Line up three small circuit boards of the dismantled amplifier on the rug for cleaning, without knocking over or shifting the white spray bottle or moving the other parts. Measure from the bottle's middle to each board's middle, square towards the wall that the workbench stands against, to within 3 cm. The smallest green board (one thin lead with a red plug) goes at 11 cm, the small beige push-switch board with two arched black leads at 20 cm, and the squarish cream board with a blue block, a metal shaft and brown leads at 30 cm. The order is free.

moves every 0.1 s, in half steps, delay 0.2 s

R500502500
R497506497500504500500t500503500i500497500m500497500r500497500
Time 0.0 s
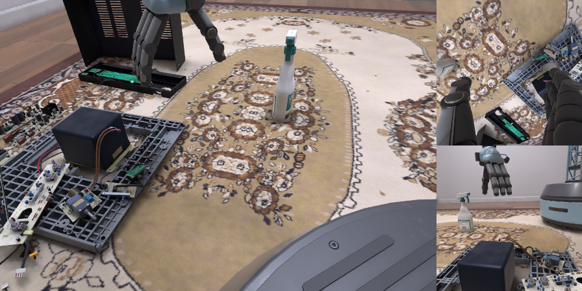C539 R478557400501600500411500454152t500408676i530590678m500590678r470590678e511386359

R492514494500508503500t500507500i500493500m500493500r500493500
R485526486498516504500t500510500i500490500m500490500r500490500
R480534483498524507500t500511500i500489500m500489500r500489500
R474542477498532510500t500509499i500490499m500490499r500490499
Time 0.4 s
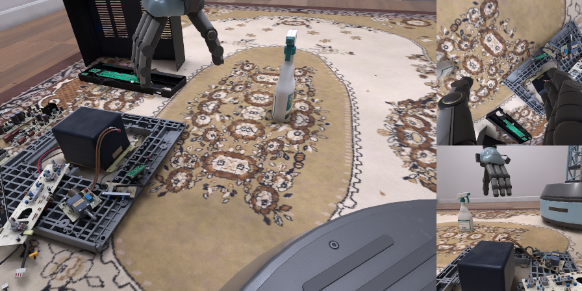C539 R477559399499600500409499458149t500413677i530585679m500585679r470585679e511387359

R474546477498536510500t500508499i500490499m500490499r500490499
R472552474498536510500t500506500i500490500m500490500r500490500
R468554473498536510500t500506500i500489500m500489500r500489500
R468558470497538511500t500507500i500489500m500489500r500489500
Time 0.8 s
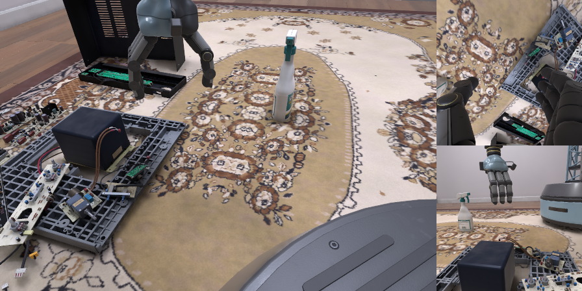C539 R472567395493600499402493480124t500424676i530571678m500571678r470571678e509393360

R468554470497538511500t500508500i500488500m500488500r500488500
R470552473499536511500t500509499i500488500m500488500r500488500
R470550473499536511500t500509499i500488500m500488500r500488500
R470552473498538510500t500509500i500488500m500488500r500488500
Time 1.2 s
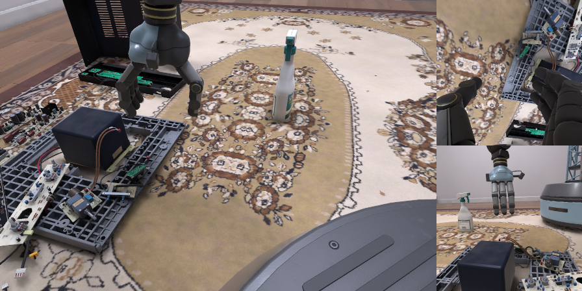C539 R465578389486599500401486507104t500431676i530558678m500558678r470558678e506402361

R469554471497538511500t500510500i500488500m500488500r500488500
R466554471499536511500t500511500i500488500m500488500r500488500
R468554473499536511500t500511500i500488500m500488500r500488500
R466550471498532510500t500510500i500488500m500488500r500488500
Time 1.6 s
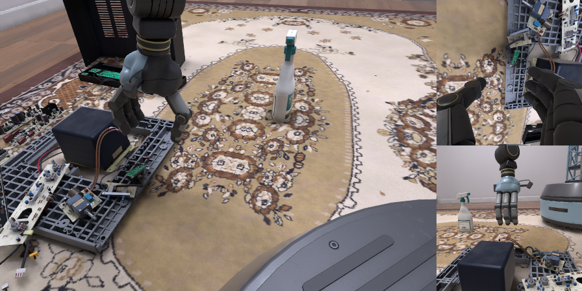C539 R459589383479598503408479534080t500441676i530544678m500544678r470544678e503411362

R469546471498524507500t500510500i500495500m500495500r500495500
R472538474500514506500t500511500i500495500m500495500r500495500
R476530479500506503500t500512500
R484518488t500512500
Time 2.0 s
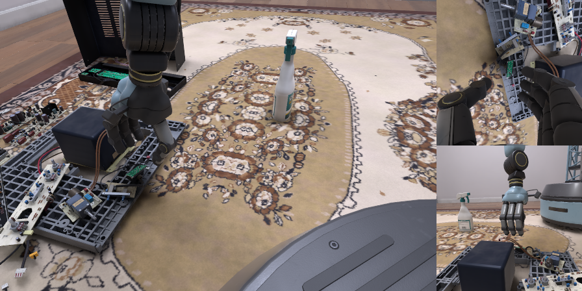C539 R452599377475597507418475552057t500452676i530533678m500533678r470533678e500421362

Rt500501500
Rt500506498i500495499m500495499r500495499
Rt500502500i500499500m500499500r500499500
R500502500t500505500
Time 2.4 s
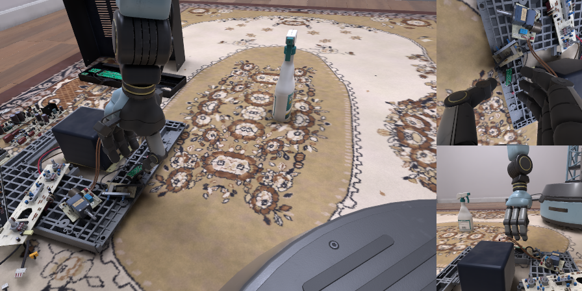C539 R449602375474596507419474553045t500462676i530530678m500530678r470530678e497425361

hold
R499510501t500504500i500499500m500499500r500499500
R496524501t500510498i500495499m500495499r500495499
R494536500501500501500t500501500i500501500m500501500r500501500
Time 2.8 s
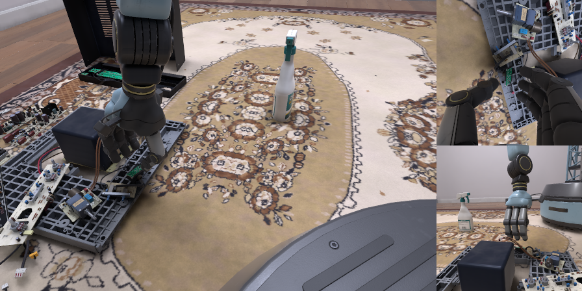C539 R449602375474596507419474553040t500466676i530529678m500529678r470529678e497425361

R493542501
R496542501
R494536502
R496530501
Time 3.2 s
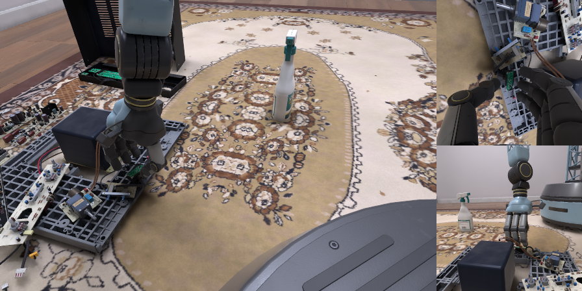C539 R448609375473596507419474553036t500469675i530529678m500529678r470529678e497431361

R496526501
R499520501
R499510501
R500504500
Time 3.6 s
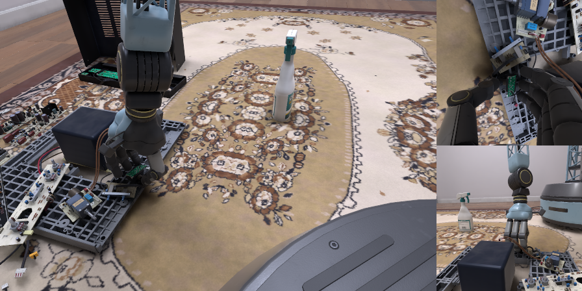C539 R447615375474596507419474553038t500468676i530530678m500530678r470530678e496438360

hold
Rt500503500i500497500m500497500r500497500
Rt500507500i500493500m500493500r500493500
Rt500510500i500490500m500490500r500490500
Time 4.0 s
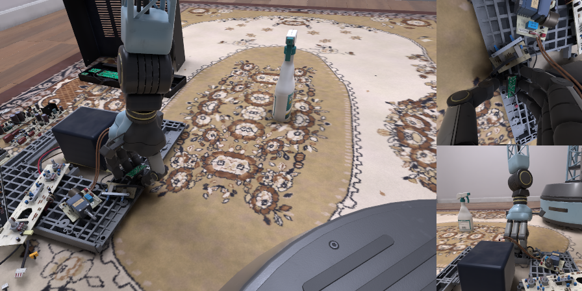C539 R447615376473596507419474553038t500468676i530530678m500530678r470530678e496439360

Rt500502500i500499500m500499500r500499500
Rt500506498i500498499m500498499r500498499
Rt500509497i500497499m500496499r500497499
hold
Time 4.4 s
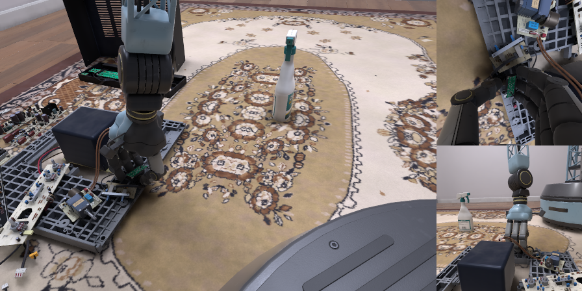C539 R447615376473596507419474553028t500473676i530523678m500524678r470524678e496439360

hold
hold
hold
R497500503
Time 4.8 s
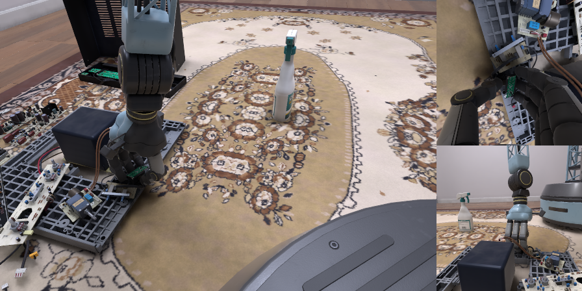C539 R447615375474596507419474553025t500474676i530520677m500522678r470521677e496439360

R497488503
R497472503
R499452501
R500444500t500504499i500501500m500497499
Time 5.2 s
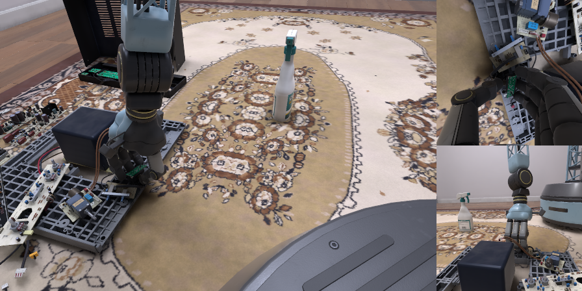C539 R447614376473596507419474553024t500476675i530520677m500523678r470521677e496438360

R500450500
R500466500500500500500m500496499
R501484499t500502499m500497499r500501500
R500494500
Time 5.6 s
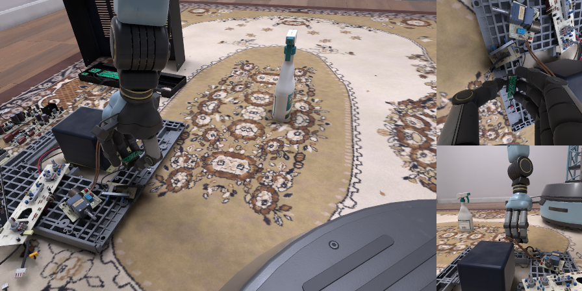C539 R447603376473596508419473553024t500476675i530520677m500524678r470521677e496427361

hold
hold
hold
hold
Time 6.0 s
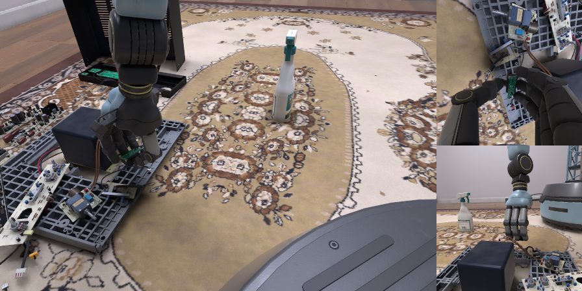C539 R447601376473596508419473553025t500476675i530520677m500524678r470522677e496425361

R500504500
hold
hold
hold
hold
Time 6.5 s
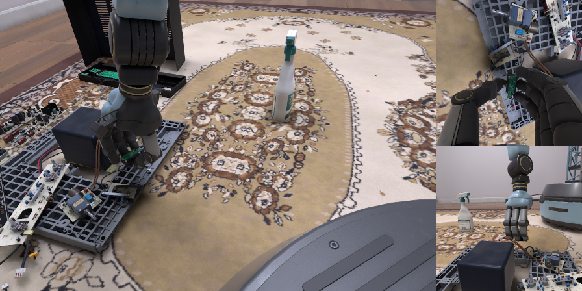C539 R447602376473596508419473553025t500476675i530520677m500524678r470522677e496425361

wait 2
Re504494502
R504502502
R519504510500496497500
R537504521502490496500
R560504535502484493500
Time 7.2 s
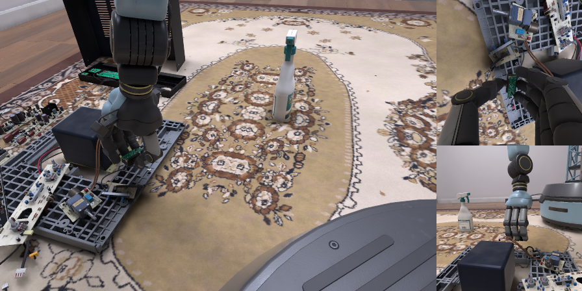C539 R448602376473596508419473553025t500476675i530520677m500524678r470522677e497425361

R580506544502480490500
R593506551503476489500r500499500
R599506551503474489500t500504499m500496499
R602506554503474489500t500505499i500499500r500498500
